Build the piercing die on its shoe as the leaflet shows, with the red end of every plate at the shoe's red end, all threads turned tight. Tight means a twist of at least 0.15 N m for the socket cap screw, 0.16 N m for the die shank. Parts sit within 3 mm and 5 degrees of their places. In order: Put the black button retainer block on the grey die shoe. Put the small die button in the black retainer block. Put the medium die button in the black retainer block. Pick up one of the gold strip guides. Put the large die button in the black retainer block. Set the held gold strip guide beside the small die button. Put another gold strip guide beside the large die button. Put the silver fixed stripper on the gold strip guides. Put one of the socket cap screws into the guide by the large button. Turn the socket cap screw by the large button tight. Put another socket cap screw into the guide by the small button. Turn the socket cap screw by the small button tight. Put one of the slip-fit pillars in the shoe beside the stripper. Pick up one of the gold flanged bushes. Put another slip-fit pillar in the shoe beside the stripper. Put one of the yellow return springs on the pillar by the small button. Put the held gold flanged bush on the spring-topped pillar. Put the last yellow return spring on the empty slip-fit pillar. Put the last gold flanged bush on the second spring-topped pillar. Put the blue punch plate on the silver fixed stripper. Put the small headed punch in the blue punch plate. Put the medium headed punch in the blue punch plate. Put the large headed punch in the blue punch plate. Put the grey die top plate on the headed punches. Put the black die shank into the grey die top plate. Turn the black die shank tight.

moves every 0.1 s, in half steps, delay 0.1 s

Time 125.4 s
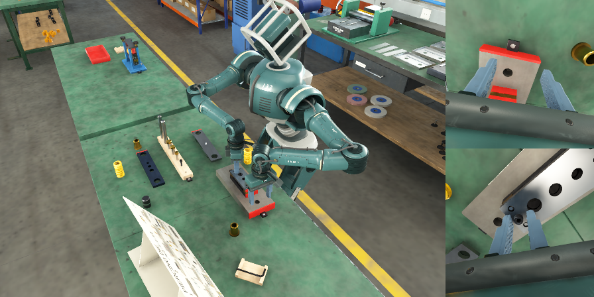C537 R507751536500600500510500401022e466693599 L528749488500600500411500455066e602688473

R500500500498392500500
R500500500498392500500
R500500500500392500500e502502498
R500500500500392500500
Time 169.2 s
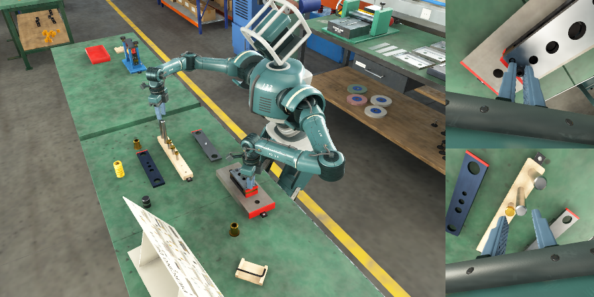C537 R421725610499600500531500595036e453685676 L521752511500600500541500591011e583692470

hold
hold
hold
L500500500500488500500
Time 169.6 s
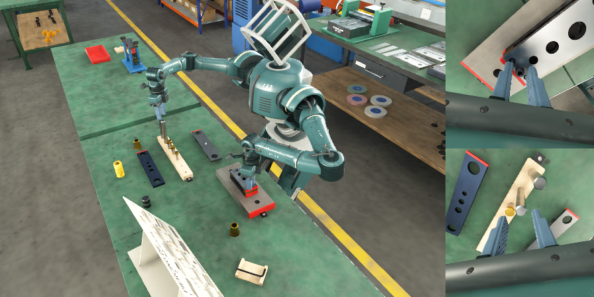C537 R421725610499600500531500595036e453685676 L521752511500600500541500591021e583692470

L498498498500448500500
L496498498500408500500
L498498500500392500500
L500500500500390500500
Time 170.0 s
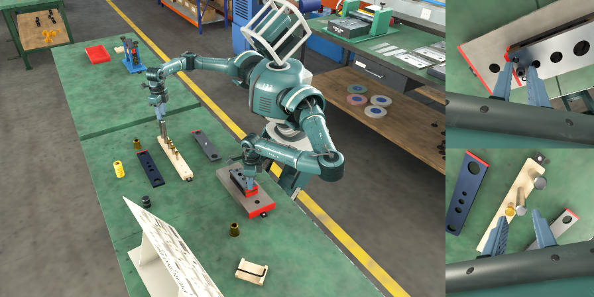C537 R421725610499600500531500595036e453685676 L521752511500600500504500600022e583692470

L500500500500390502500
L498500500500392502500
L500500500500392500500e498498500
L500500500500390500500
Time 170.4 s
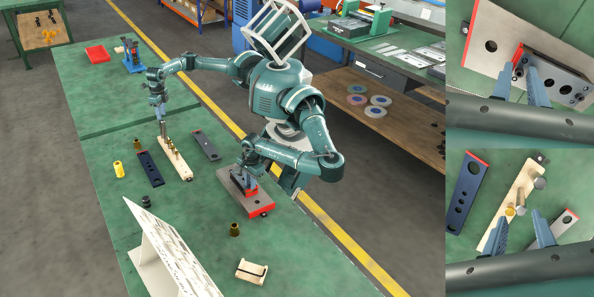C537 R421725610499600500531500595036e453685676 L521752511500600500422500562022e583693470

L500500500500390500500
L500500500500392500500
L500500500500392500500
L500500500500390500500e498500500
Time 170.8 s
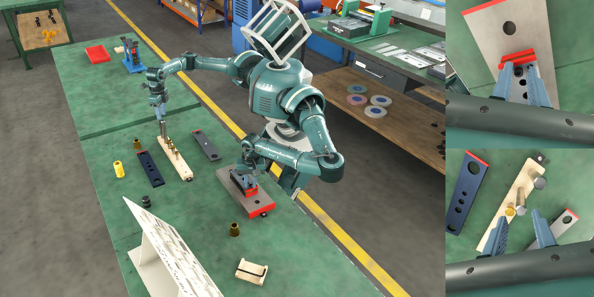C537 R421725610499600500531500595036e453685676 L521752511500600500400500494022e583694470

L500500500500390500500
L500500500500390500500
L500500500500392500500
L500500500500392500500
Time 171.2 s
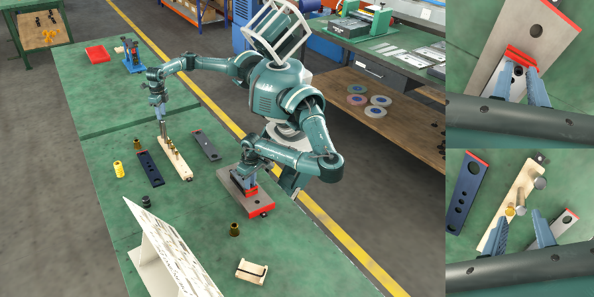C537 R421725610499600500531500595036e453685676 L521752511500600500438500422022e583694470

L500500500500392502500e500494500
L500500500500392502500
L500500500500392500500
L500500500500390500500
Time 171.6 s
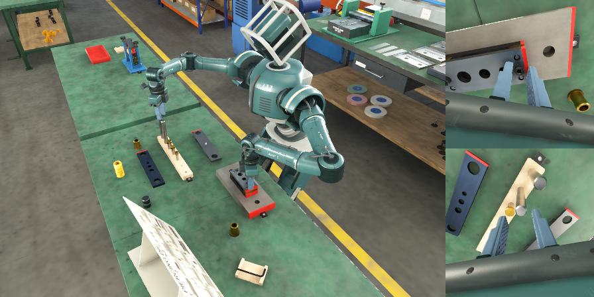C537 R421725610499600500531500595036e453686676 L521752511500600500516500401022e583694470

L500500500500390500500
L500500500500390502500
L500500500500392502500
L500500500502392500500
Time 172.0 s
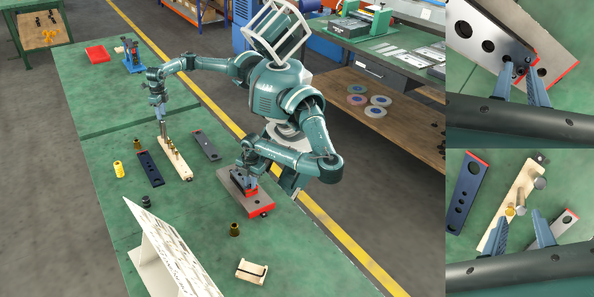C537 R421725610499600500531500595036e453685676 L521752511500600499584500446022e583695470

L500500502502392500500e500498500
L500500500500400500478
L500500500498442500500
hold
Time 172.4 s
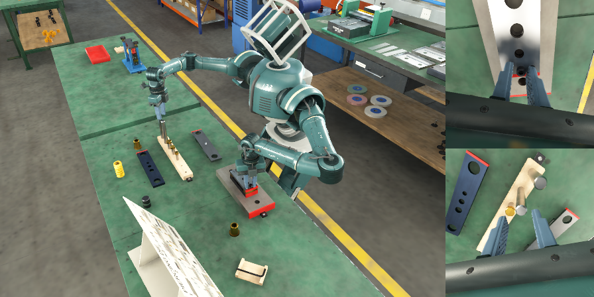C537 R421725610499600500531500595036e453685676 L521752511500600500597500523016e583695470

L496500500500498502500
L496500500500510502500
L496500500500552502500
L496500500500592500500
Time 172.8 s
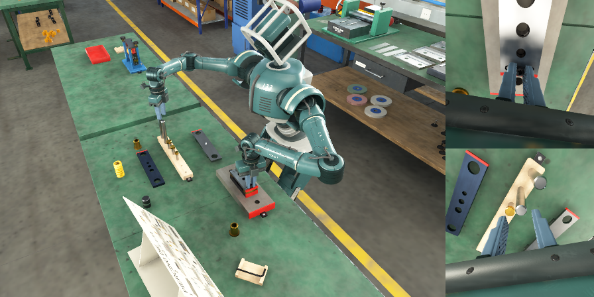C537 R421725610499600500531500595036e453685676 L521752511501600500597500523012e583696470

L496500500500608500500
L496500500502612500500
L498500500502612500500e502490498
L498500500500612500500
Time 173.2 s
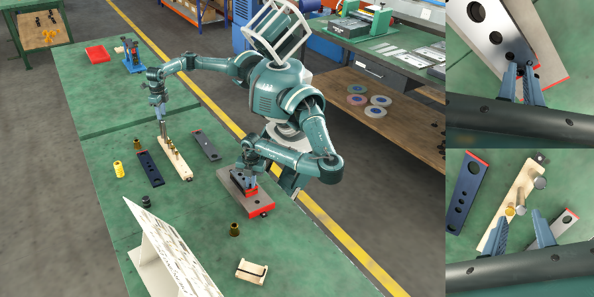C537 R421725610499600500531500595036e453685676 L521752511501600500590499455012e583696470

L498500500500610500500
L498500500500610500500
L498500500500610500500
L498500498500610500500
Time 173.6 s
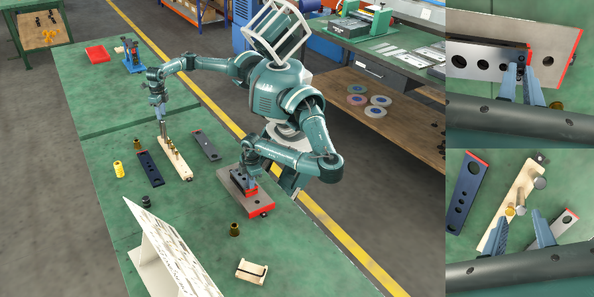C537 R421725610499600500531500595036e453685676 L521752511500600500526500403012e583695470

L498500498500608500500
L498500498500608500500e498494500
L498500498500608500500
L498500498500610500500
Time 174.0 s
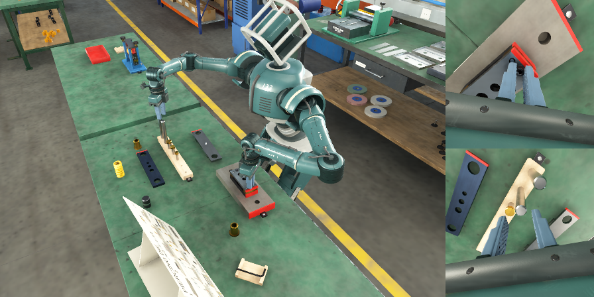C537 R421725610499600500531500595036e453685676 L521752512500600500446500416012e583694470

L498500498500608500500
L498500496500610500500
L498500496500610500500
L498500496500610500500e502490498
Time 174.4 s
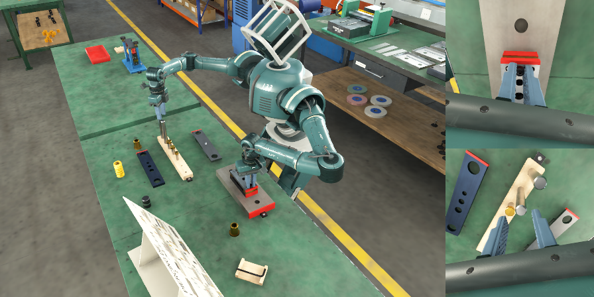C537 R421725610499600500531500595036e453685676 L521752512500600500400501494012e583694470

L496500496500610500500
L496500496498608502500
L496500496498610502500
L496500496500608502500
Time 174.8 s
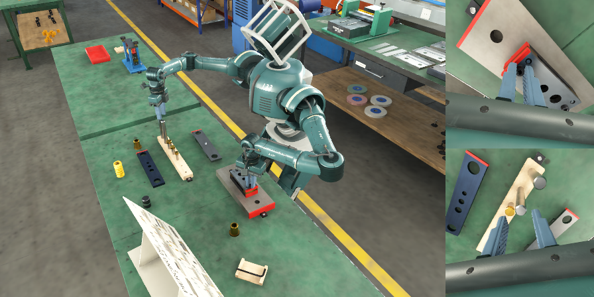C537 R421725610499600500531500595036e453685676 L521752512501600500429500570012e583693470

L496500496500608500500
L496500498500610500500
L496500498500610502500e498492500
L496500498500600502500
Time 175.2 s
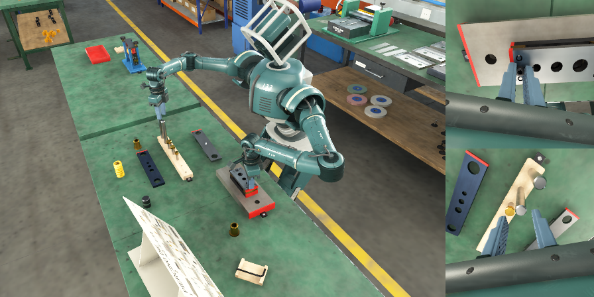C537 R421725610499600500531500595036e453685676 L521752511501600500493500600012e583693470

L496500498500558502500
hold
hold
L500500500500500500500
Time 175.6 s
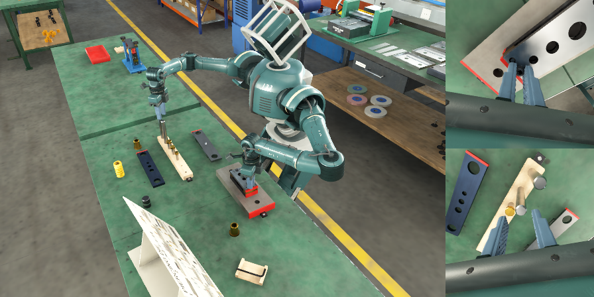C537 R421725610499600500531500595036e453685676 L521752511501600500540500592012e583692469

hold
hold
hold
hold
L500500500500500500510
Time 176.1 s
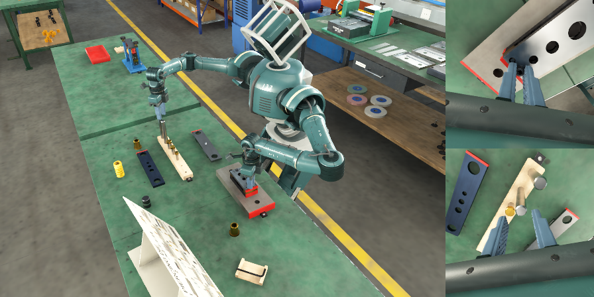C537 R421725610499600500531500595036e453685676 L521752511501600500540500592012e583692469

hold
hold
L500500500
L498500500500478502500
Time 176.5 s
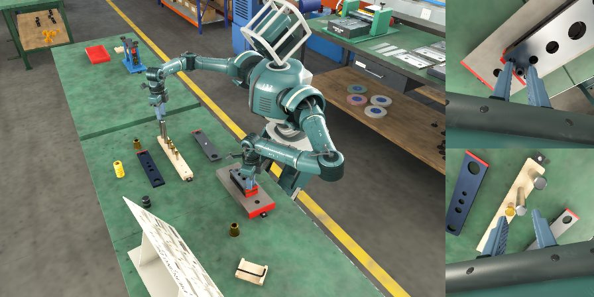C537 R421725610499600500531500595036e453685676 L521752511501600500540500591022e583692469

L496498500500434502500
L496498498500402500500
L498500498500392500500
L500500500500392500500
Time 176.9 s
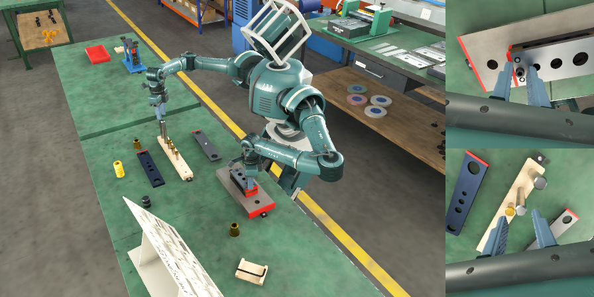C537 R421725610499600500531500595036e453685676 L520752511500600500487500599022e583692470

L500500500500392500500
L500500500500390502500e502494500
L500500500500390502500
L500500500500390500500
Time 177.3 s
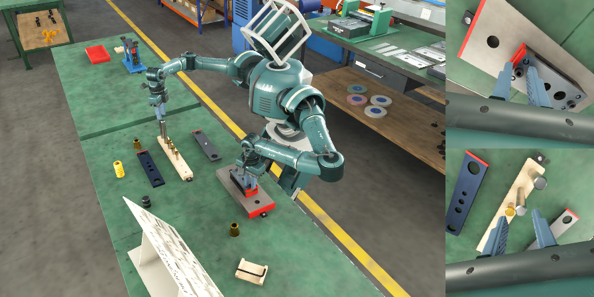C537 R421725610499600500531500595036e453686676 L520752511500600500418500557022e583693470

L500500500500390500500
L500500500500392500500
L500500500500392500500
L500500500500392500500
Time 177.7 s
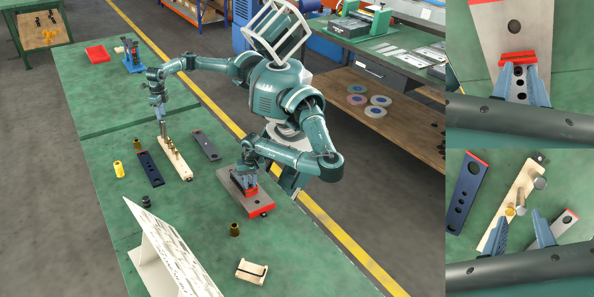C537 R421725610499600500531500595036e453686676 L521752511500600500405500468022e583694470

L500500500500390500500
L500500500500390500500
L500500500500390502500e502498500
L500500500500390502500
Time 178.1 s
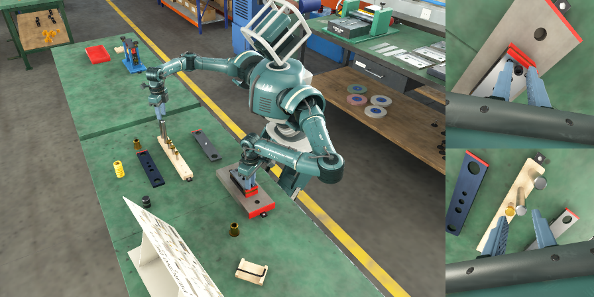C537 R421725610499600500531500595036e453686676 L521752511500600500451500413022e583695470

L500500500500390500500
L500500500502390500500
L500500500500392500500
L500500500500392500500e502496498
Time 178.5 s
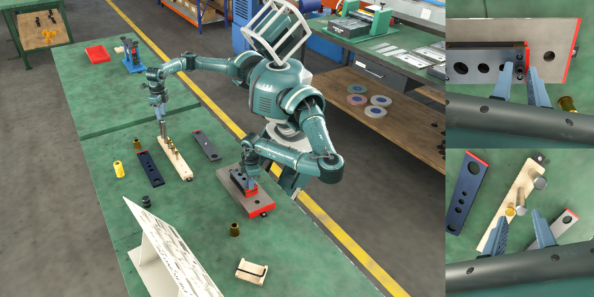C537 R421725610499600500531500595036e453686676 L521752511500600500533500405022e583695470

L500500500500392502500
L500500500500390502500
L500500500500390500500
L500500502500392500500
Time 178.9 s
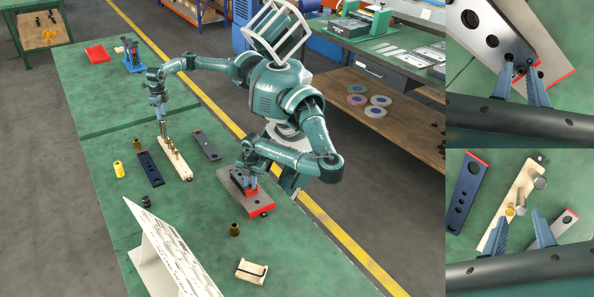C537 R421725610499600500531500595036e453686676 L521752511500600500596500471022e583695470

L500500502500392500500
L500500500500412502478
L500500500500454502500
L500500500
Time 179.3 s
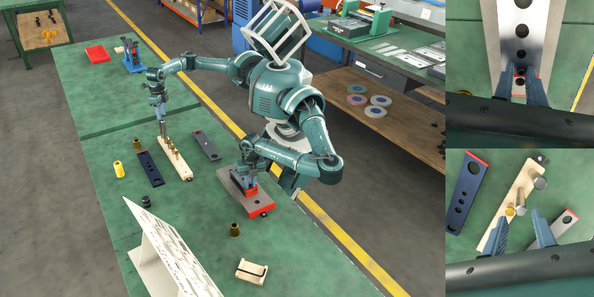C537 R421725610499600500531500595036e453686676 L521752511500600500596500529014e583696470

hold
L496500498500522500500
L496500498500566500500e500492498
L496500498500598500500
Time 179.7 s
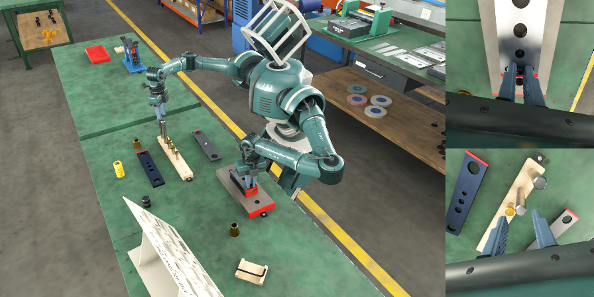C537 R421725610499600500531500595036e453685676 L521752511500600500600500509012e583695470

L496500498500610500500
L496500498500612500500
L496500498500610500500
L496500498500612500500
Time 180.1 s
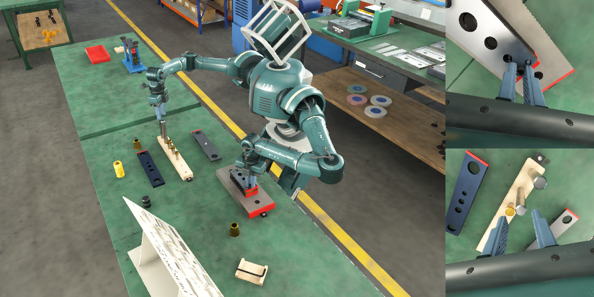C537 R421725610499600500531500595036e453685676 L521752511500600500581500441012e583695470

L496500498500614500500e498492498
L496500498500612500500
L496500498500610500500
L496500498500610502500
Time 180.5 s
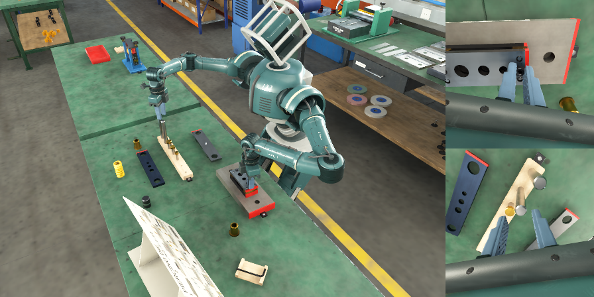C537 R421725610499600500531500595036e453686676 L521752511501600500511500401012e583694470

L496500498500612502500
L496500498500614502500
L496500498500614500500
L496500498498612500500e496492498
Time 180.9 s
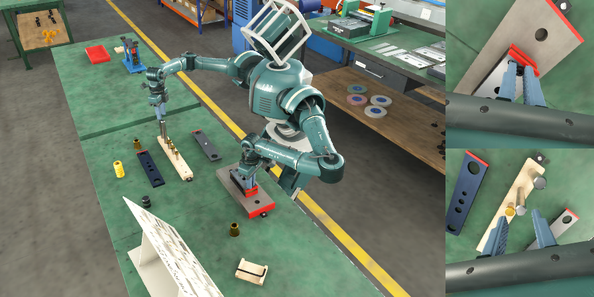C537 R421725610499600500531500595036e453686676 L521752511501600500426501433012e583694470

L496500498500612502500
L496500498500612502500
L496500498500612502500
L496500498500610500500
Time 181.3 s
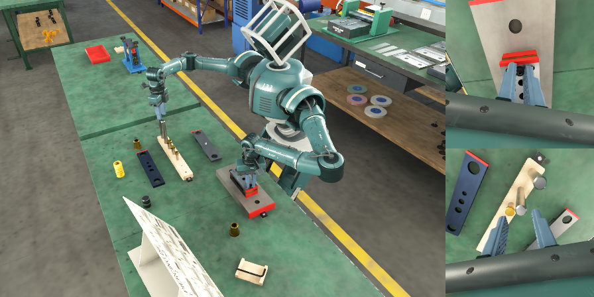C537 R421725610499600500531500595036e453685676 L521752511501600500401500510012e583693470

L496500498500612500500
L496500498500612502500
L496500498500610502500e498492500
L496500498500612502500
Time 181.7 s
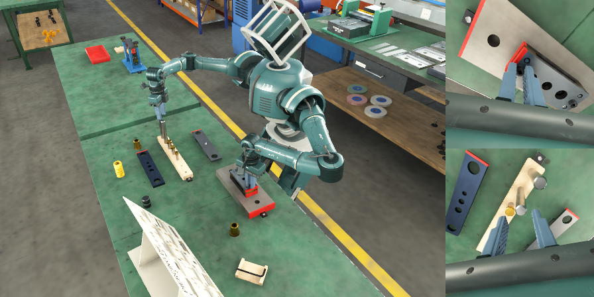C537 R421725610499600500531500595036e453685676 L521752511501600500432500574012e583694470

L496500498500612502500
L496500498500612502500
L496500498500612502500
L496500498500590502500
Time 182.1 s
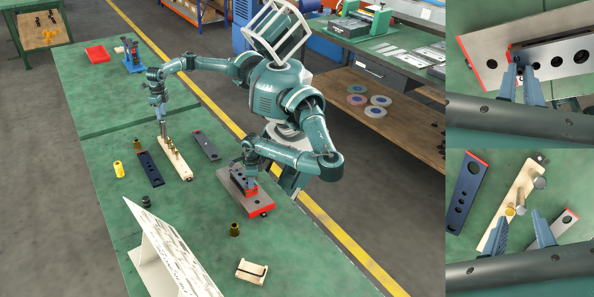C537 R421725610499600500531500595036e453686676 L521752511501600500520500598012e583693470

L496500498500548502500
hold
hold
L500500500500500500500
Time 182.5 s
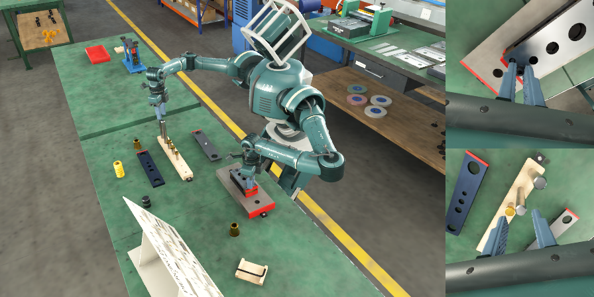C537 R421725610499600500531500595036e453686676 L521752511500600500539500592012e583693470

hold
hold
hold
L500500500500500500510
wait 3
